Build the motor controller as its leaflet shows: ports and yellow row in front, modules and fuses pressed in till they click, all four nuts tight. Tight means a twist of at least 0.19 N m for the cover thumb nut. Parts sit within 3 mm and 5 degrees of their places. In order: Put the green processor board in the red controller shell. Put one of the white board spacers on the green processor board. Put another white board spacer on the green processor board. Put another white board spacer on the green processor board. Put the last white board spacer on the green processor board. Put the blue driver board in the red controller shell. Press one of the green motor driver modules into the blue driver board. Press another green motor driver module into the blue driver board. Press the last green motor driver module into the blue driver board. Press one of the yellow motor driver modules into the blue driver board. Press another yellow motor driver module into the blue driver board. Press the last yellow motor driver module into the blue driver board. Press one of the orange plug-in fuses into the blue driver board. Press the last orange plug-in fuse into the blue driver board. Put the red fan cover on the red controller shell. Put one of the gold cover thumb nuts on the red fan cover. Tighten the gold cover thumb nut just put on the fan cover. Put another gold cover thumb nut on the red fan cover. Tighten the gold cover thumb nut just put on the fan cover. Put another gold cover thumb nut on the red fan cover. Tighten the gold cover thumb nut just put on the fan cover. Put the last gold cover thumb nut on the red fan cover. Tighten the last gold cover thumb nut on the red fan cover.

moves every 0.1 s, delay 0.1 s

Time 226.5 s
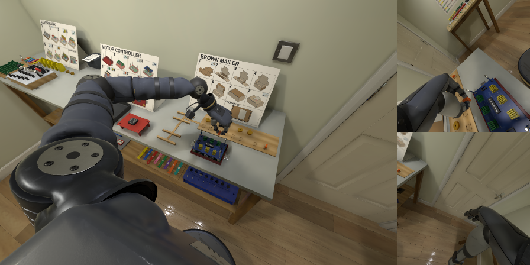C551 R634572226500600500562500578096t515488623i521606624m504606625r487607622l472604602e604583156 L518627361505599510410500543000t515462624i516444625m507455563r490458556l478458550e423566349 E538550

L451507498
L463516498
L477522499
L489523500
L496517501
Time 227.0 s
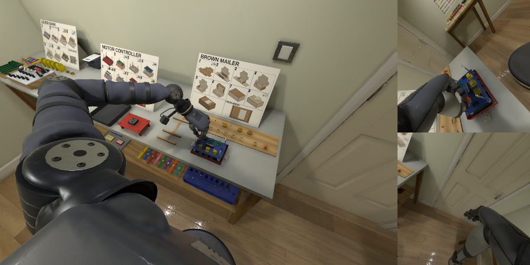C551 R634572226500600500562500578096t515488623i521606624m504606625r487607622l472604602e604583156 L498634360505599509410501543000t515462624i516444625m507455563r490458556l478458550e407562339 E538550

L499508500
hold
hold
hold
L500502501499497498500t502490497r500499500
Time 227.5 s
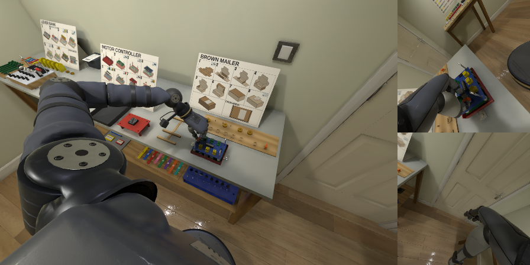C551 R634572226500600500562500578096t515488623i521606624m504606625r487607622l472604602e604583156 L498637360505599509410500543000t515462624i516444625m507455563r490458556l478458550e407563339 E538550

L500503502498494496500
L499503502
L499503501499499499500
L500504500
L501505500
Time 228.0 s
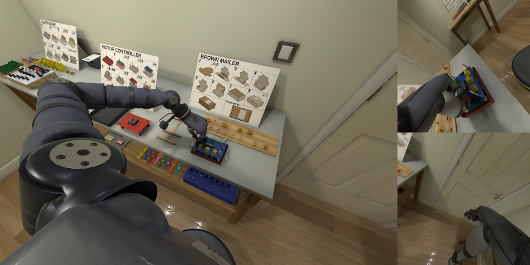C551 R634572226500600500562500578096t515488623i521606624m504606625r487607622l472604602e604583156 L498639360508599507408505538000t516462624i516444625m507455563r490457556l478458550e406563339 E538550

L500504500
hold
hold
L500502500
L500503500
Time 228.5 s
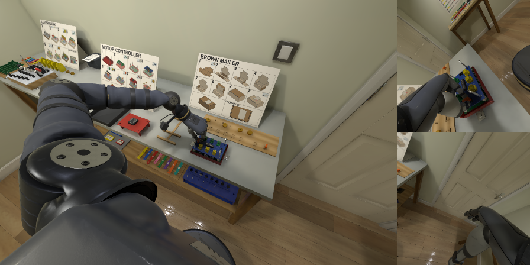C551 R634572226500600500562500578096t515488623i521606624m504606625r487607622l472604602e604583156 L498640360508599507408505538000t516462624i516444625m507455563r490457556l478458550e406564339 E538550

L500503500
hold
L500500500
L500498500
L500497500
hold
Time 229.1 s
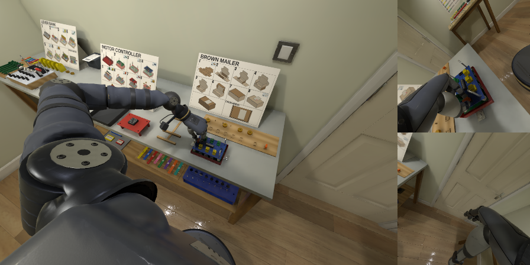C551 R634572226500600500562500578096t515488623i521606624m504606625r487607622l472604602e604583156 L498640360508599507408505538000t516462624i516444625m507455563r490457556l478458550e406564339 E538550

hold
hold
hold
L500501500t502492497i501508497
L500502500t500497499i500503499
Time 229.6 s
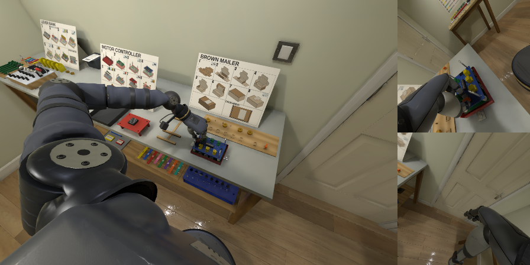C551 R634572226500600500562500578096t515488623i521606624m504606625r487607622l472604602e604583156 L498639360508599507408505538000t516462624i516444625m507455563r490457556l478458550e406563339 E538550

Lt500501500i500499500
Lt500502500i500498500
Lt500503500i500497500
L500498500
L500489500
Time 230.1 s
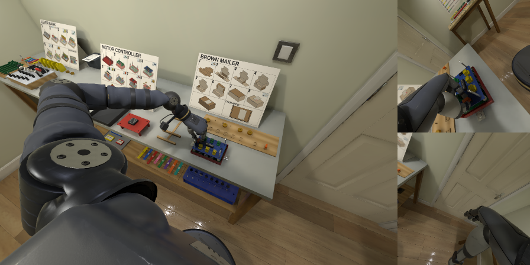C551 R634572226500600500562500578096t515488623i521606624m504606625r487607622l472604602e604583156 L498640360508599507408505538001t515465624i516442625m507455563r490457556l478458550e406564339 E538550

L501478500t500501500i500498500m500502503r500501502l500501503
L507467500t500501500m500501507r500502506
L517463499m499500506r500501504l501502506e505493505
L532475498501500500500i499499500m499500504r500501503l500501503e519499514
L546490498501501501500m500500502r500502504
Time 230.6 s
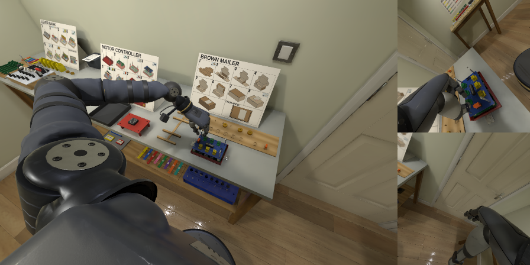C551 R634572226500600500562500578096t515488623i521606624m504606625r487607622l472604602e604583156 L501627360508599507408505538004t515467624i516439625m507457569r490459561l478460554e406561339 E538550

L553499498501501501500m500500502l501501503
L555500498501501500500m500500502l501501503
L554500498502501500500m500500502r500500502
L553500498502501500500m500500502r500499501l500500502
L552500497502501500500m500500502r500499501
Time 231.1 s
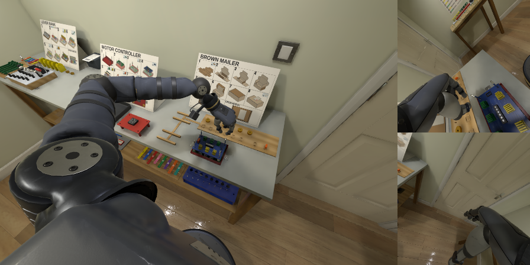C551 R634572226500600500562500578096t515488623i521606624m504606625r487607622l472604602e604583156 L528625359507599509409503540004t515467624i515439625m506457571r490461565l479461558e427567350 E538550

L553500497m500500502r500499501
L553500498502501500500e551501508
L553499498
L553500498502501499500
L551502497502501499500
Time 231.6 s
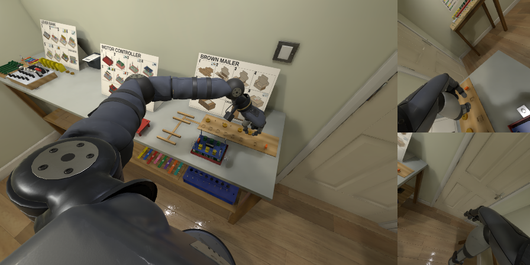C551 R634572226500600500562500578096t515488623i521606624m504606625r487607622l472604602e604583156 L556625358506599512409501542004t515467624i515439625m507457574r490460566l479461560e454570355 E538550

L544509498502501500500
L535518499
L522526499
L511529500501500499500
L504526500
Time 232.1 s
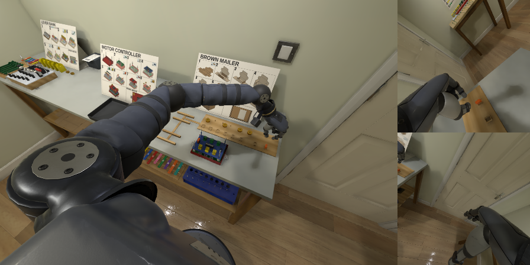C551 R634572226500600500562500578096t515488623i521606624m504606625r487607622l472604602e604583156 L577632357506599513410500543004t515467624i515439625m507457574r490460566l479461560e476574352 E538550

L501521500
L500512500
hold
hold
hold
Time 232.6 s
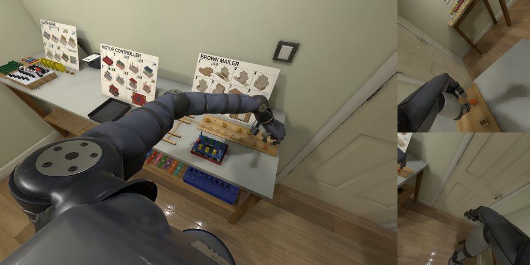C551 R634572226500600500562500578096t515488623i521606624m504606625r487607622l472604602e604583156 L579641357507599514410500543004t515467624i515439625m507457574r490460566l479461560e478579349 E538550

L499507501
L499515501e502504498
L500518500
L500514500
L500508499
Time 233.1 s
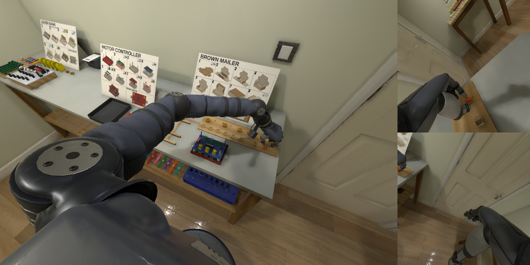C551 R634572226500600500562500578096t515488623i521606624m504606625r487607622l472604602e604583156 L578647357507599514410500543004t515467624i515439625m507457574r490460566l479461560e479581348 E538550

L500503500
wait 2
Lt500497500i501503500
Lt500496500i501504500
hold
Lt500496500i500504500
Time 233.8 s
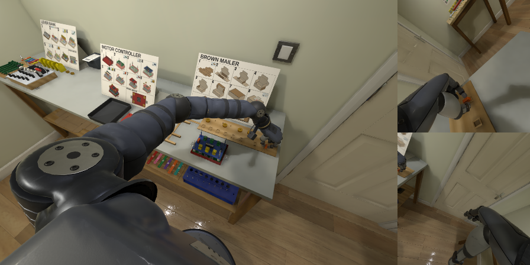C551 R634572226500600500562500578096t515488623i521606624m504606625r487607622l472604602e604583156 L579648357507599514410500543001t515465624i516441625m507457574r490460566l479461560e480582348 E538550

Lt500496500i500504500
Lt500499500i500501500
Lt500496498i501505498m500500499r500500499l500500499
Lt501491496i502509496m500500497r500500497l501500497
Lt501489496i502511496
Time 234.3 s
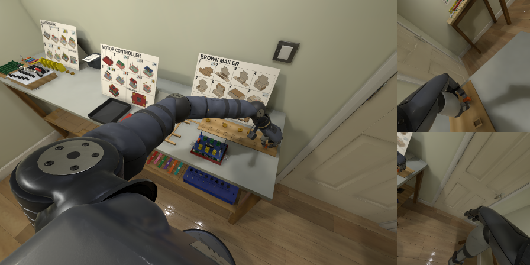C551 R634572226500600500562500578096t515488623i521606624m504606625r487607622l472604602e604583156 L579648357507599514410500543000t515463624i516443626m507457574r490460566l479461560e480582348 E538550

Lm500500497r500500497
Lm500500497r500500497l501500497
Lm500500497
Lm500500497r500500497
L499498500m500500497r500500497l500500498
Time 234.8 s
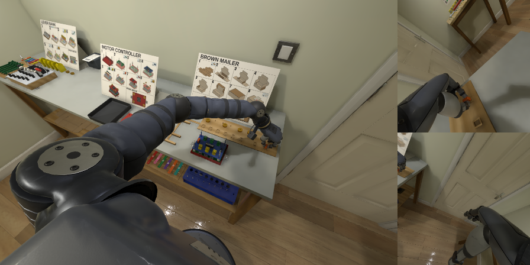C551 R634572226500600500562500578096t515488623i521606624m504606625r487607622l472604602e604583156 L579648357507599514410500543000t515462624i517444625m507457569r490460561l480461555e480582348 E538550

L498488500
L496475500m500500497r500499497l500499498
L486465497
L472463495500499500500
L457473494499498499500m500499498r499499499l500499499e452483513
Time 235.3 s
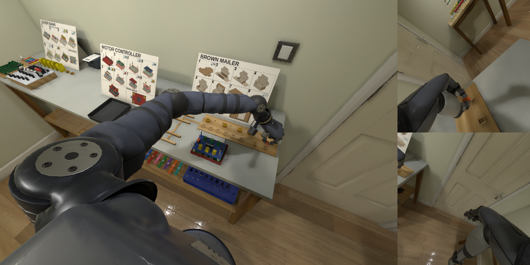C551 R634572226500600500562500578096t515488623i521606624m504606625r487607622l472604602e604583156 L576639357507599514410500543000t515462624i517444625m507456565r491459558l479460552e475578351 E538550

L448485492
L443496491498499499500
L443499491498499499500r500499499l500499499
L443501491499498499500
L444501491499498499500
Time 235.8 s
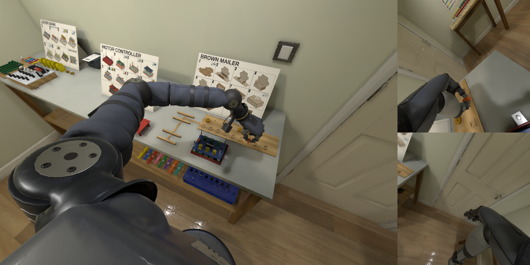C551 R634572226500600500562500578096t515488623i521606624m504606625r487607622l472604602e604583156 L550631353509599513409503541000t515462624i517444625m507455563r490458557l479459551e446572354 E538550

L445504491
L451507492498499499500
L468514495
L485518498e491498496
L496514499
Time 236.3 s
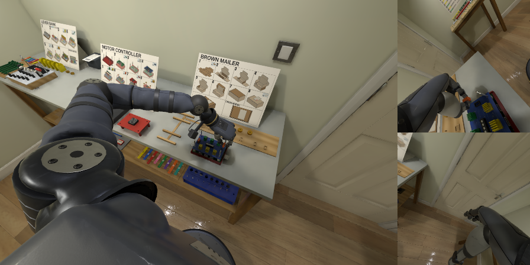C551 R634572226500600500562500578096t515488623i521606624m504606625r487607622l472604602e604583156 L524634349511599512408506538000t515462624i517444625m507455563r490458556l478459551e422569347 E538550

hold
hold
hold
L499500500500499499500
L499502500500498498500
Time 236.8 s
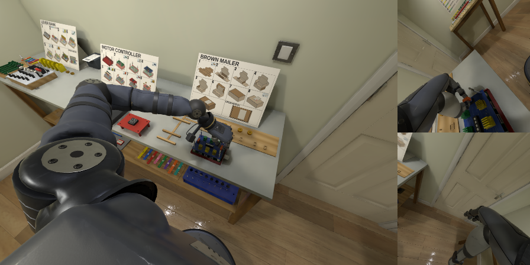C551 R634572226500600500562500578096t515488623i521606624m504606625r487607622l472604602e604583156 L523638348510599512408505538000t515462624i517444625m507455563r490458556l478459551e421569347 E538550

L499503500500498498500t502491497r500499500
L499503500
L500504500
L500505500
L500504500
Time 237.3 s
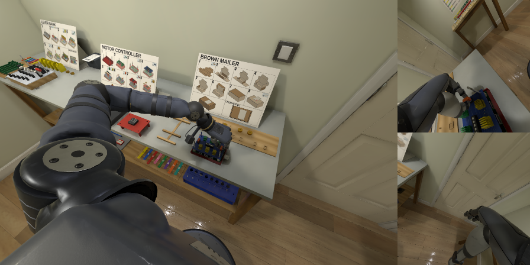C551 R634572226500600500562500578096t515488623i521606624m504606625r487607622l472604602e604583156 L523639349512599512407507536000t516462624i517444625m507455563r490457556l478459551e420569347 E538550

hold
hold
hold
hold
hold
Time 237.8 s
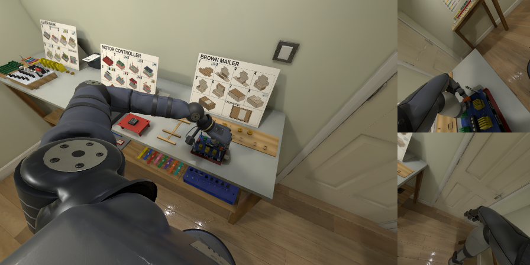C551 R634572226500600500562500578096t515488623i521606624m504606625r487607622l472604602e604583156 L523640349512599512407507536000t516462624i517444625m507455563r490457556l478459551e421570347 E538550

L500501501
hold
hold
hold
L499502500
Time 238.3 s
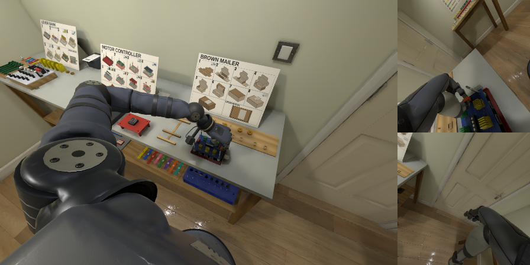C551 R634572226500600500562500578096t515488623i521606624m504606625r487607622l472604602e604583156 L523640349512599512407507536000t516462624i517444625m507455563r490457556l478459551e421570347 E538550

L499503500
L500504500
hold
L499500500
L499498500
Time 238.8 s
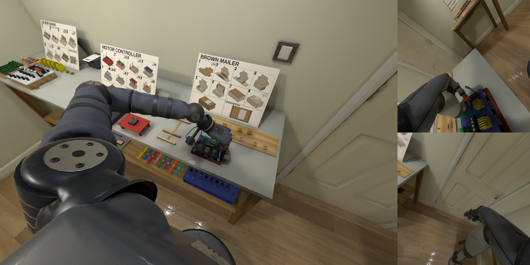C551 R634572226500600500562500578096t515488623i521606624m504606625r487607622l472604602e604583156 L523640349513598512407507536000t516462624i517444625m507455563r490457556l478459551e421570347 E538550

L500498500
hold
hold
hold
hold
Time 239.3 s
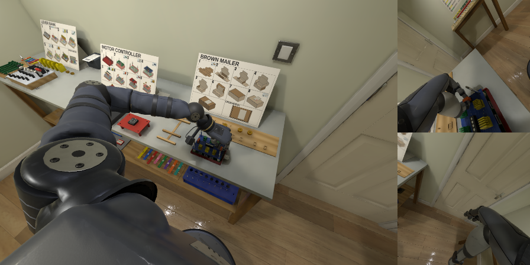C551 R634572226500600500562500578096t515488623i521606624m504606625r487607622l472604602e604583156 L523640348512599512407507536000t516462624i517444625m507455563r490457556l478459551e420570347 E538550

L500499500
L500498500
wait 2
L500500500
Lt502493498i501508497
L500501500t500498499i500503499
L500502500t500501500i500499500
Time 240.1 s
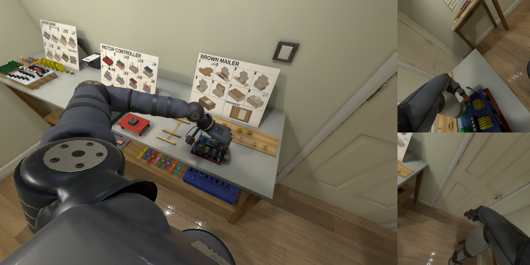C551 R634572226500600500562500578096t515488623i521606624m504606625r487607622l472604602e604583156 L523639349512599512407507536000t516462624i517444625m507455563r490457556l478459551e420569346 E538550

Lt500502500i500498500
Lt500502500i500497500
hold
L499499500
L499491500t500502500i499499500m500502503r500502504l501502502
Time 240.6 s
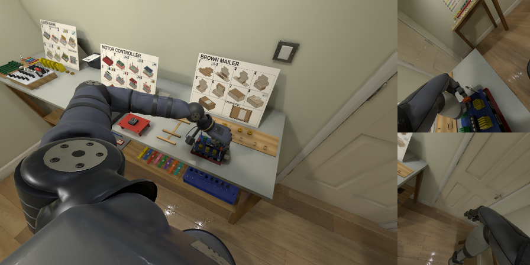C551 R634572226500600500562500578096t515488623i521606624m504606625r487607622l472604602e604583156 L523640349512599512407507536002t515465624i517440625m507455563r490457556l478459551e421570346 E538550

L500482500i499499500m500501507r500501504l500502505
L500474500m500500506r500503504l500501504
L500470499m500500504r500501505l499499504
L500473500t500501500m500500502r500501505l501500504
L500481500m500500502l501501504
